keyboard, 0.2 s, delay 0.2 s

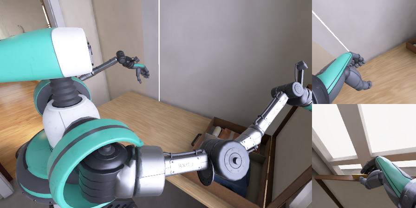R 631 296 489, 63 55 54, 72 -16 -68, 10, tips 16 36 123, 21 60 125, 4 61 125, -13 65 122, -28 66 109. L -88 368 979, 25 97 4, -57 18 -80, 61, tips 15 -9 124, 21 -85 125, 4 -85 125, -13 -85 122, -28 -88 109. Base. Camera 785, -1 50 86, 100 1 0

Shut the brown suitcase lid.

R> a19 r1 w16 k5 q2 l1 z6 thumb 0 -4 1 index 0 3 0 middle 0 2 0 ring 0 -1 1
